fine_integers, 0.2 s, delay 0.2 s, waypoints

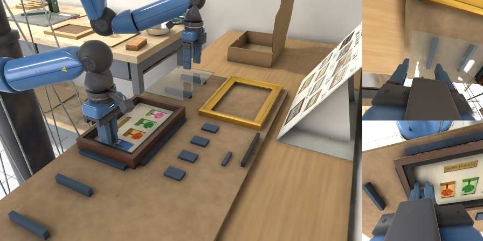R 422 -96 48, -1 0 -100, 1 100 0, 14. L 421 390 78, 0 -8 -100, 0 -100 8, 69. Base. Camera 886 -563 515, -40 74 -55, 88 47 -2
42224,-9613,4827,-181,-31360,33,1407,42128,39039,7841,30646,-54,17,6896,0,0,0

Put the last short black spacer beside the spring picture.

42165,-9823,4832,-34,-31347,-8,1408,42100,39000,7862,30647,-55,15,6896,55,48,5
